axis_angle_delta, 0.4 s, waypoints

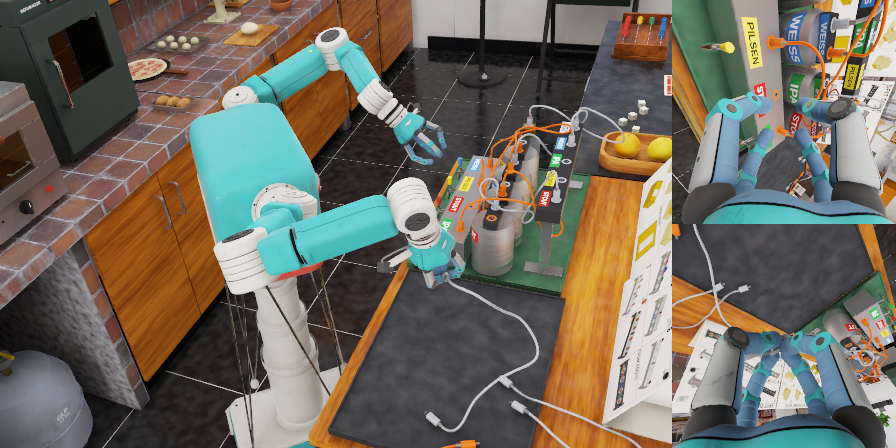R 254 -570 307, 32 19 -93, 62 70 36, 5, tips 0 -13 120, 4 0 115, 0 6 116, -16 0 122. L 475 -48 222, 56 -46 -69, 82 17 55, 36, tips 0 25 123, 25 0 123, 0 -25 123, -25 0 123. Base. Camera -131 -1443 1138, 18 79 -59, 95 -30 -11

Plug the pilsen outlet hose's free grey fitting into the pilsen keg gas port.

right position: 1.5 0.6 -0.1; rotation: -0.22 -0.04 0.97 1.9; gripper: 0.0; thumb: 0.0 1.7 -1.1; index: -1.9 0.0 -1.5; middle: 0.0 -2.0 -1.6; ring: 3.4 0.2 -3.0
left position: -0.1 -0.5 0.1; rotation: 0.00 0.08 -1.00 0.6; gripper: 3.6; thumb: 0.0 0.0 0.0; index: 0.0 0.0 0.0; middle: 0.0 0.0 0.0; ring: 0.0 0.0 0.0
base: 0.0 0.2 -1.9
